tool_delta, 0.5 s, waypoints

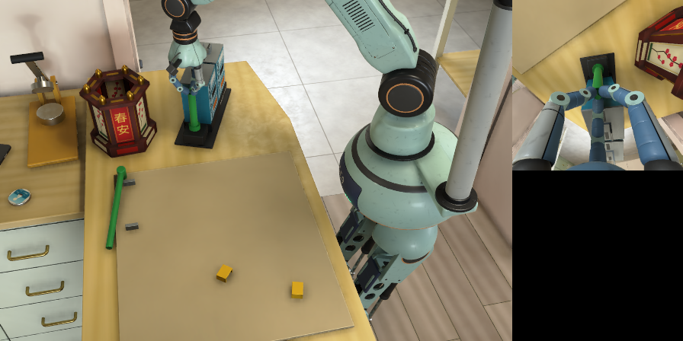R -165 866 1179, 1 100 0, -67 1 74, 7, tips 0 -10 146, 11 5 146, -10 6 146. Base. Camera 1046, 0 70 71, 100 -1 0

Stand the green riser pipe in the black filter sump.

R500501501500500619505t500518489i473490481m524485480 B500500500
